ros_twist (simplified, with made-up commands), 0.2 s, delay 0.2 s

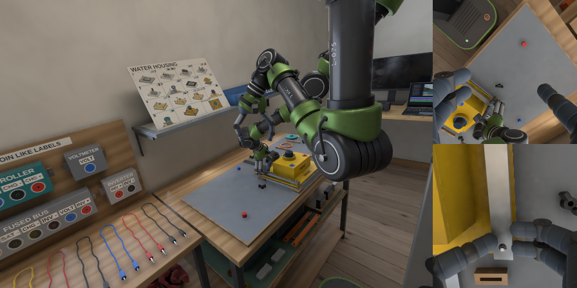R 499 -87 50, -18 -6 -98, -3 100 -6, 12, tips 0 -16 128, 12 14 129, -12 14 130. L 363 137 342, 0 -1 -100, 77 64 0, 76, tips 0 47 145, 12 -47 147, -12 -46 147. Base. Camera -73 654 586, 74 -58 -35, -65 -74 -16

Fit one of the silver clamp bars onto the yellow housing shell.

right_twist: {linear: {x: 0.001, y: -0.001, z: -0.019}, angular: {x: 0.00, y: 0.00, z: 0.00}}
right_gripper: {position: 0.000}
right_thumb: {thumb_x: 0.000, thumb_y: 0.000, thumb_z: 0.000}
right_index: {index_x: 0.000, index_y: 0.000, index_z: 0.000}
right_middle: {middle_x: 0.000, middle_y: 0.000, middle_z: 0.000}
left_twist: {linear: {x: 0.000, y: 0.000, z: 0.000}, angular: {x: 0.00, y: 0.00, z: 0.00}}
left_gripper: {position: 0.076}
left_thumb: {thumb_x: 0.000, thumb_y: 0.000, thumb_z: 0.000}
left_index: {index_x: 0.000, index_y: 0.000, index_z: 0.000}
left_middle: {middle_x: 0.000, middle_y: 0.000, middle_z: 0.000}
cmd_vel: {linear: {x: 0.000, y: 0.000}, angular: {z: 0.00}}
